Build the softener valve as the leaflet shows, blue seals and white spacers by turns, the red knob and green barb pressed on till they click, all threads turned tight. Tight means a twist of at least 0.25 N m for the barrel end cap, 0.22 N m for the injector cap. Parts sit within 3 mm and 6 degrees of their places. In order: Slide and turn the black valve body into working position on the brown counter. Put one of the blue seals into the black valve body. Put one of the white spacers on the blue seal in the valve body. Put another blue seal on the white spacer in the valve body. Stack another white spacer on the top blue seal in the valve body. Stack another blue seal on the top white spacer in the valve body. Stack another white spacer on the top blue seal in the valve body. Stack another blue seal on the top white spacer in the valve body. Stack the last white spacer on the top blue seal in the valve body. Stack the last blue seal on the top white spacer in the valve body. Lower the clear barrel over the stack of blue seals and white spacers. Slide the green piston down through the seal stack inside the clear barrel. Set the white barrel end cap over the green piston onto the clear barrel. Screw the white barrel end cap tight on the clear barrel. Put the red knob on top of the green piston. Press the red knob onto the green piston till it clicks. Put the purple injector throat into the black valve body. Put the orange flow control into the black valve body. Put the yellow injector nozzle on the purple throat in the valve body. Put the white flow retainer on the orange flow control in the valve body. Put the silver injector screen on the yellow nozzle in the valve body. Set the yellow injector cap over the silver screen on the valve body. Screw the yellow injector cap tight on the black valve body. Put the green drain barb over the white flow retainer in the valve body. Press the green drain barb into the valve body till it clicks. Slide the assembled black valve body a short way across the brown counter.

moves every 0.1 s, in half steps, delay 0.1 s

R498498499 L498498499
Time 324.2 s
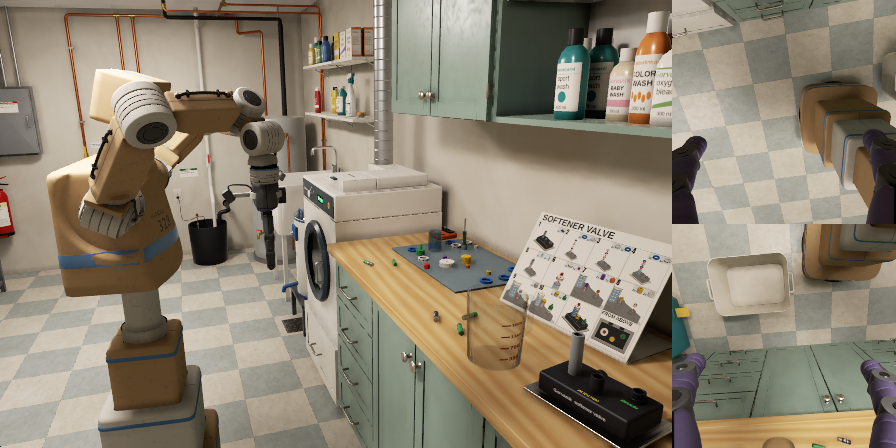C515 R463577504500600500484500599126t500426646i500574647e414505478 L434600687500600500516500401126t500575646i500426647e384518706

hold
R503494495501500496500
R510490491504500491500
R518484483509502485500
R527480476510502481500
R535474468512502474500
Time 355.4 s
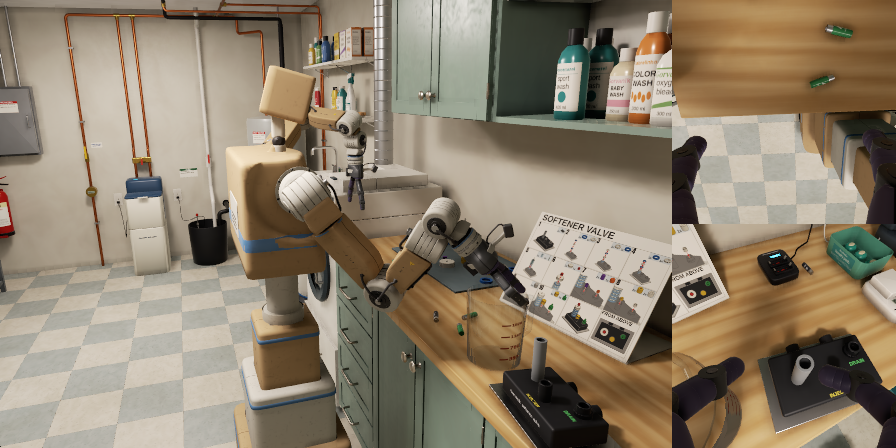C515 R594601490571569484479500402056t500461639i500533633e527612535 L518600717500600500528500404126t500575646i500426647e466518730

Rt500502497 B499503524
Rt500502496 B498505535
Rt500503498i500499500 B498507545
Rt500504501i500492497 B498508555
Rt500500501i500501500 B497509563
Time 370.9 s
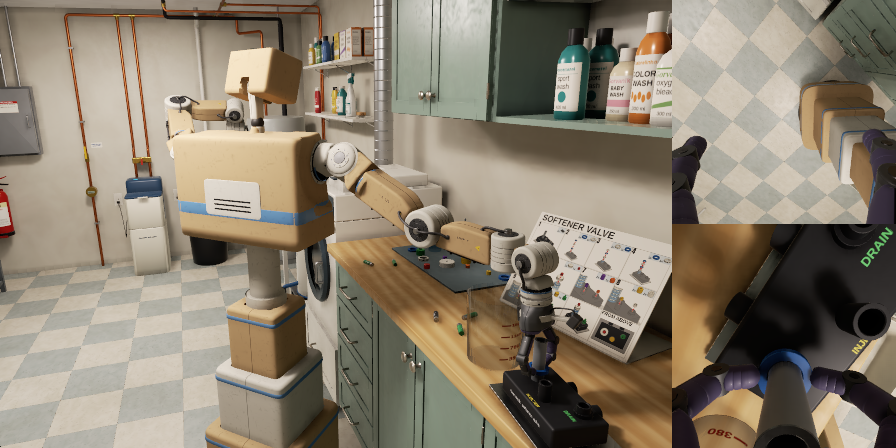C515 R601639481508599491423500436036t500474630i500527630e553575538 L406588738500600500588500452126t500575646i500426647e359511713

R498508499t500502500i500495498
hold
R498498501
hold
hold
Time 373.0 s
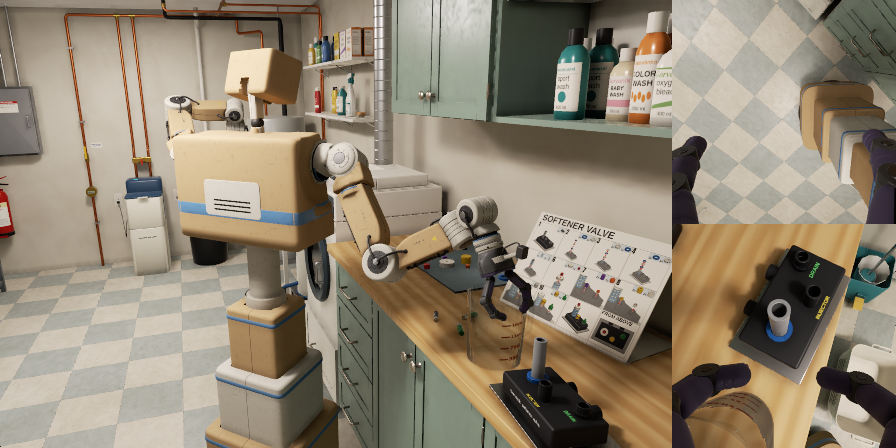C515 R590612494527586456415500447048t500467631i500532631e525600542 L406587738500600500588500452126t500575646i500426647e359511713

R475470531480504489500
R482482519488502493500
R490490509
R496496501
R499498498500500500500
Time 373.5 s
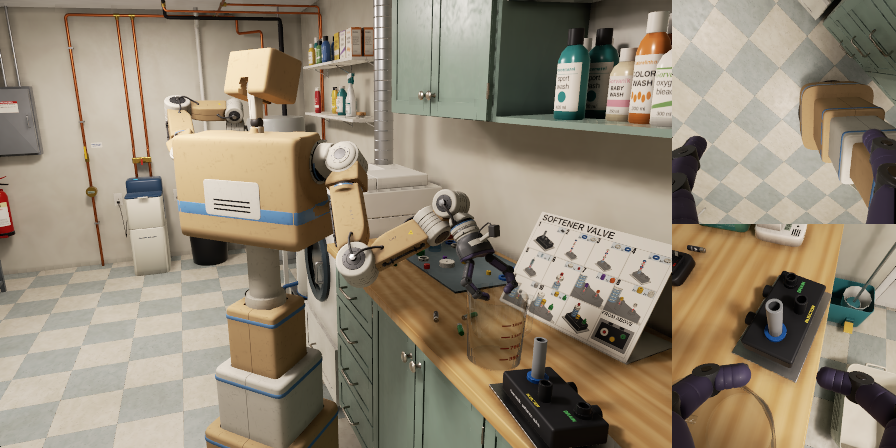C515 R584606501533575442413500451048t500467631i500532631e510598536 L405588738500600500588500452126t500575646i500426647e360511713

hold
R497498497
B500500501
B501500506
B502499516
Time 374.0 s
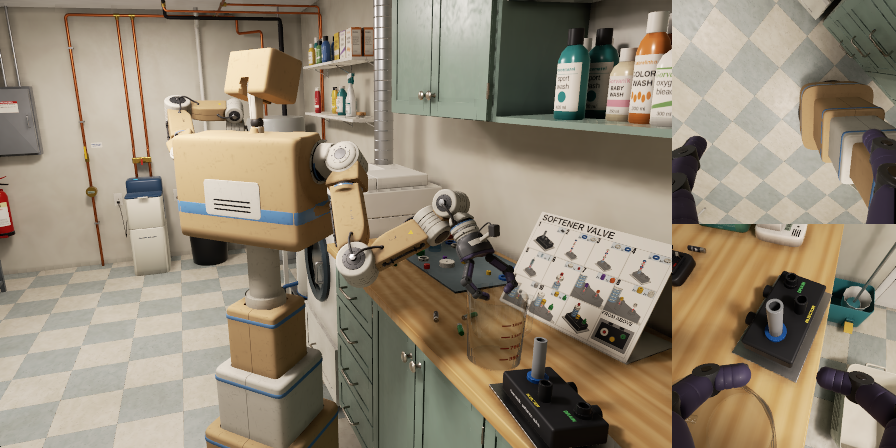C515 R585606502533575442413500450048t500467631i500532631e510598536 L405588738500600500588500452126t500575646i500426647e359511713

B504499528
B506498538
L498498501 B508498549
B509498559
B510498565
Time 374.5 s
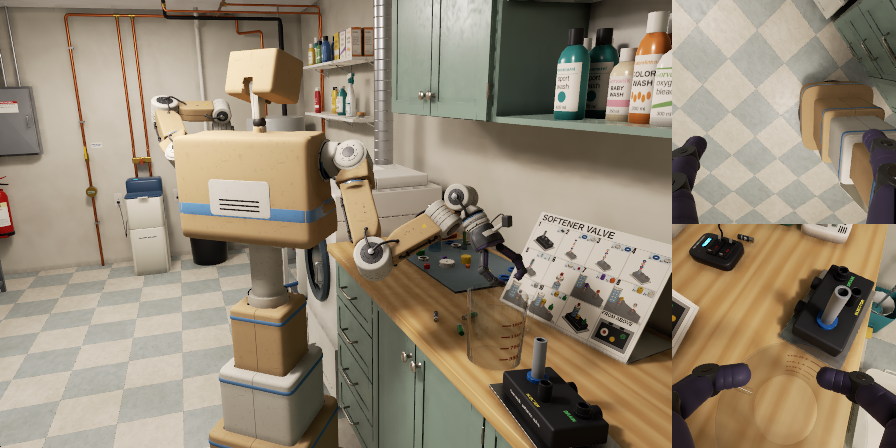C515 R600606524540575448421500439048t500467631i500532631e521598546 L391587734500600500594500465126t500575646i500426647e350511704

B511497571
B512497577
B512497579
B512497581
B512497579
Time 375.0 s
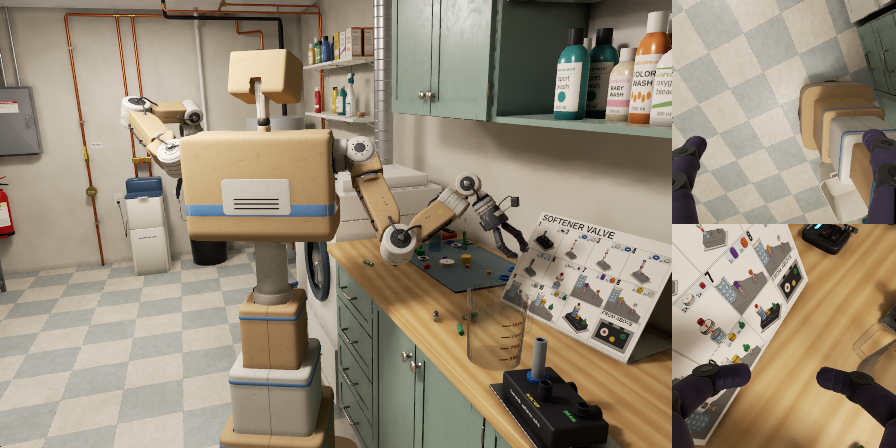C515 R623606575553575460440500420048t500467631i500532631e539598574 L364588720500600500600500491126t500575646i500426647e333511682

B512497577
B511498571
B510498567
B509498557
B508498550
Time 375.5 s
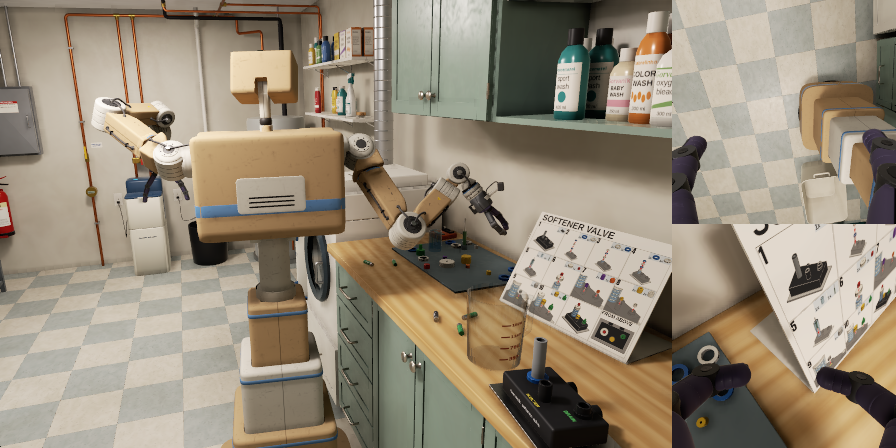C515 R630606628562575475463500407048t500467631i500532631e550598606 L342588701500600500598500518126t500575646i500426647e323511655

B506498540
B504498528
B503499516
hold
hold
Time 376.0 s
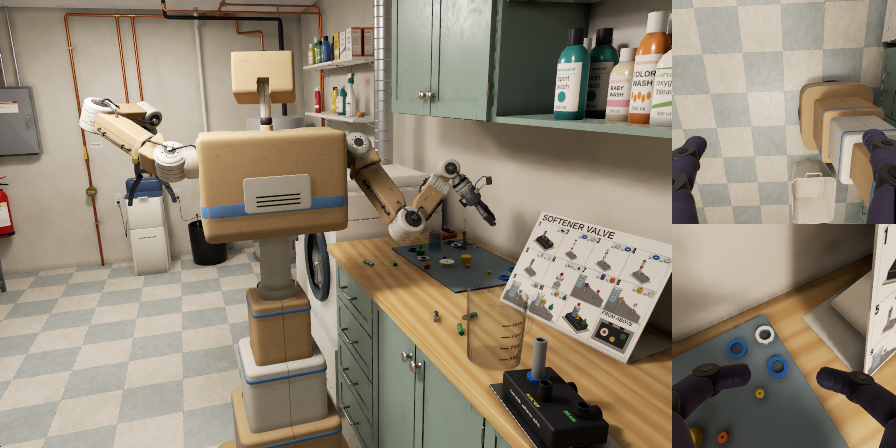C515 R629606651564575483474500404048t500467631i500532631e552598623 L335587691500600500596500529126t500575646i500426647e320511641

hold
hold
hold
R508508500500504500500
R518518499500508500500
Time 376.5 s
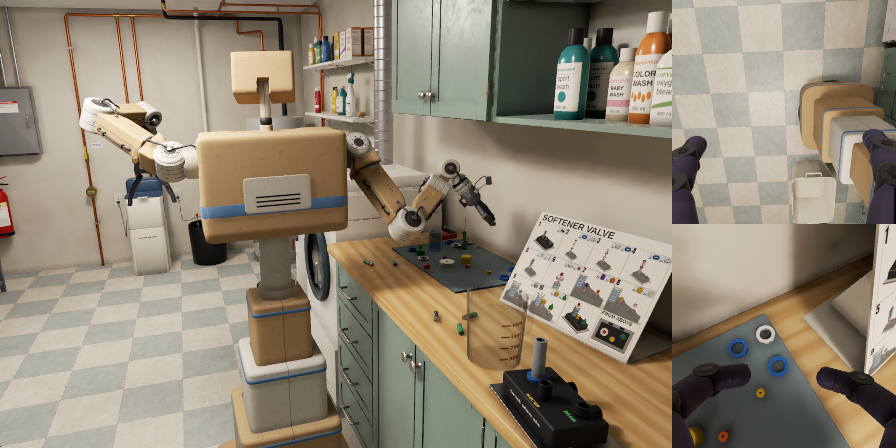C515 R629606651564575482473500404048t500467631i500532631e552598623 L335588691500600500596500528126t500575646i500426647e320511641

R533530500499516498500
R542540502498524494500
R546548502498528492500
R548550502498528494500
R552552501499524498500
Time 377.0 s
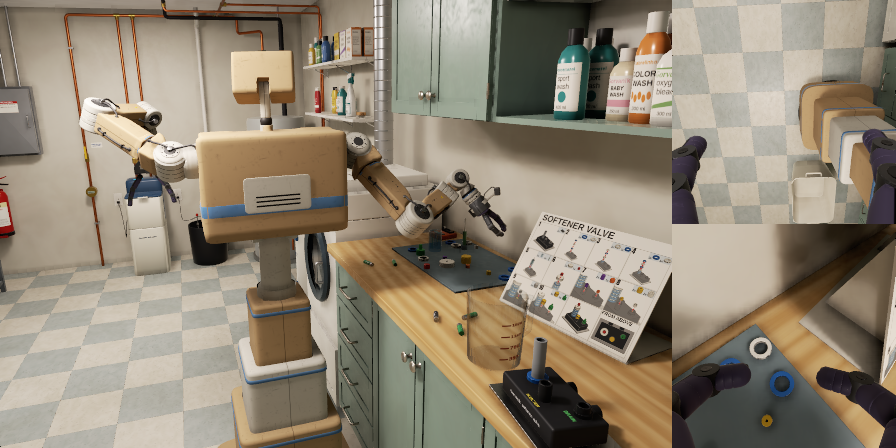C515 R639616652562572469456500410048t500467631i500532631e558594624 L335588691500600500596500528126t500575646i500426647e321511641

R556556502502520501500
R558560501506510509500
R558562499510500516500
R553564497513494517500
R545562497512492515500
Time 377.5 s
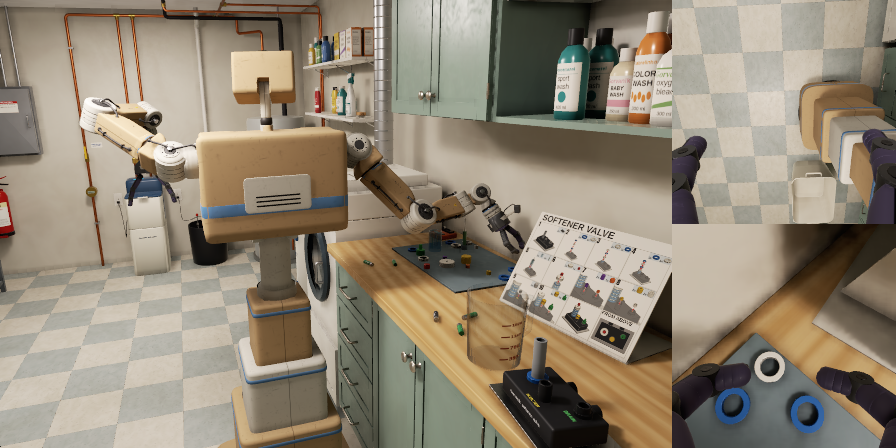C515 R654633652552578466446499416048t500467631i500532631e564596642 L335588691500600500596500528126t500575646i500426647e320511641

R529548499509492512500
R516534500506496507500
R508516500
R502502499502498499500
hold
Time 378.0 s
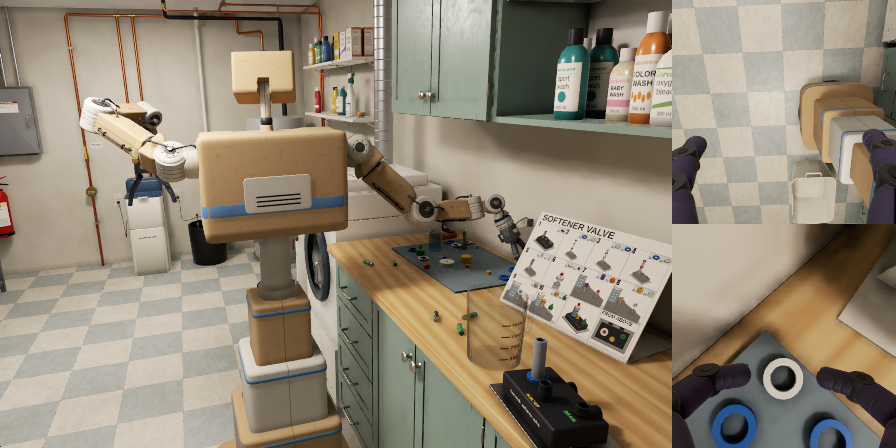C515 R660643652547584472449500414049t500467631i500532631e568594653 L335587691500600500596500528126t500575646i500426647e320511641

hold
R499506496
R499516496
R498530499
R498540499
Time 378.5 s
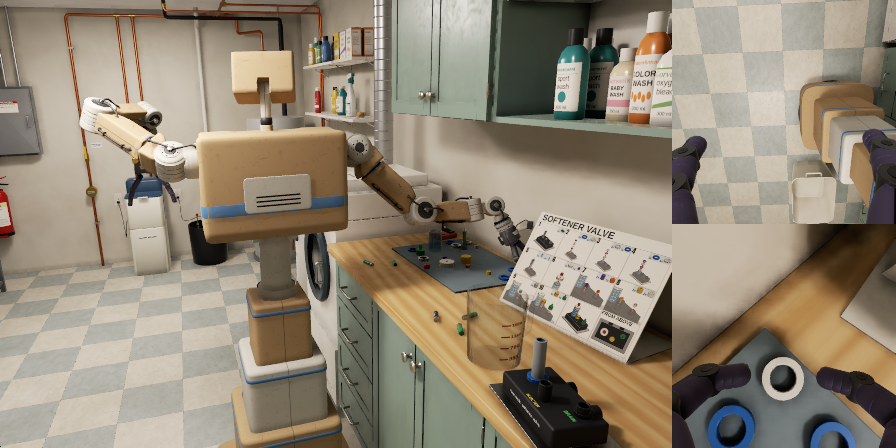C515 R660645652547584472449500414049t500467631i500532631e567595653 L335587691500600500596500528126t500575646i500426647e320511641

R497538497
R497530497
R497520497
R499508498
hold
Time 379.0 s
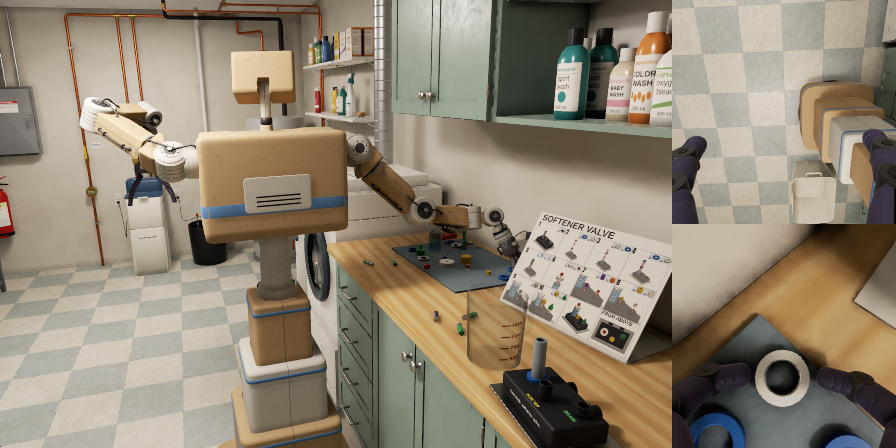C515 R660654652547584472449500414048t500467630i500532631e567595656 L335588691500600500596500528126t500575646i500426647e320511641

Ri500500501
hold
hold
Rt500504500i500495500
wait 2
Rt500507500i500495500
Ri500495500
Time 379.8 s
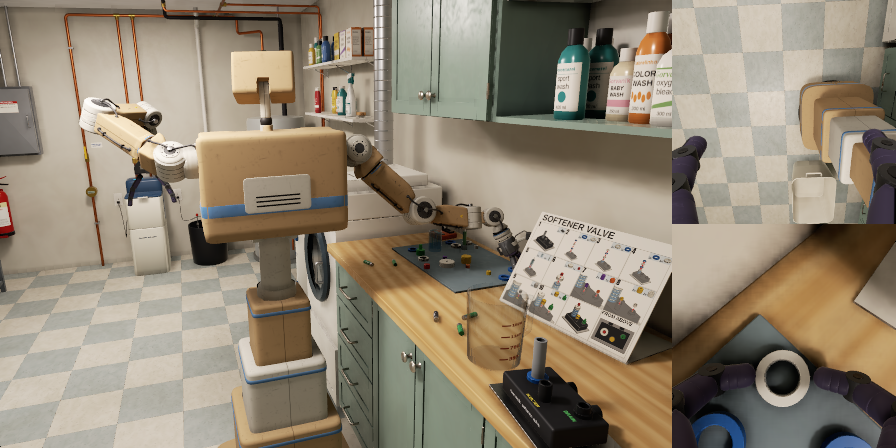C515 R660654652547584472449500414042t500471630i500530631e567595656 L335588691500600500596500528126t500575646i500426647e320511641

Ri500495500
Rt500498499i500498499
Rt500500498i500494498
Rt500503498i500491497
Rt500505498i500491497
R498496499t500504499i500494499
